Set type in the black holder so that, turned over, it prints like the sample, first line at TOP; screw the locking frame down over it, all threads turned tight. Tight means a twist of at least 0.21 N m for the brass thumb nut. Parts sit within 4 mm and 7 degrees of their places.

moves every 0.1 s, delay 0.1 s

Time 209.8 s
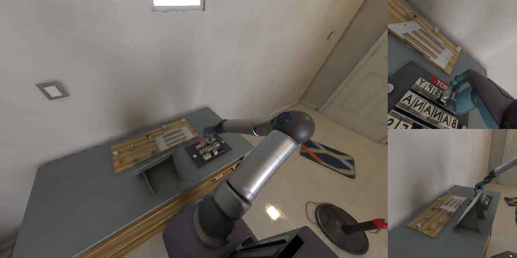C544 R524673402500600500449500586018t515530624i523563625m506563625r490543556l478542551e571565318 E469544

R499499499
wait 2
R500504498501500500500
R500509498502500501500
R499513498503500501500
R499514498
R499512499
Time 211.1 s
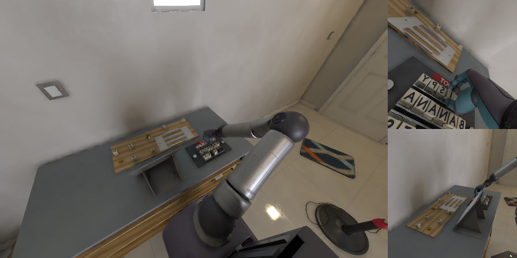C544 R524681402499600503449497586018t515530624i523562625m506563625r490543556l478542551e571569322 E469544

R500504499
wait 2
Rt501509498i500496499m499495498
R500499499t500503499i500499499m500498499
R500494499t500499500i500501500m500501500
R500488499t500497500i500503500m500503500
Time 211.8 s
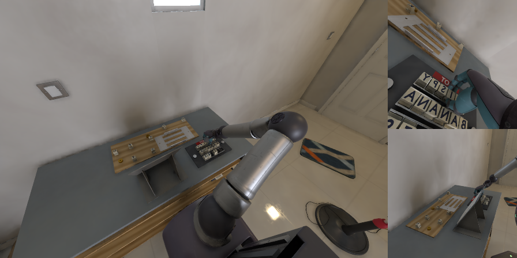C544 R524682402499600503449497586019t514529624i524563625m507563625r490543556l478542551e571569322 E469544

R499476499t500497500i500503500m500503500
R499468500
R496466504i500502500m500502500r500498502l500499502
R492471511t501500500r500499504l500499503
R483481524501501501500r500497505l501497504
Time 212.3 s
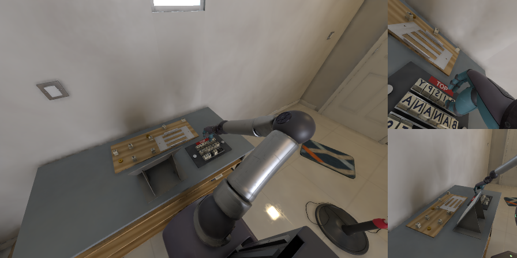C544 R523671403499600503449497586026t514526624i524567625m507567625r490542558l478541553e570564318 E469544

R474490537502501501500r500499506l501499505
R463496551503502502500
R457499560503502502500r500500504l500500503
R452499566504503502500
R451499568504503502500r500500502l500500502
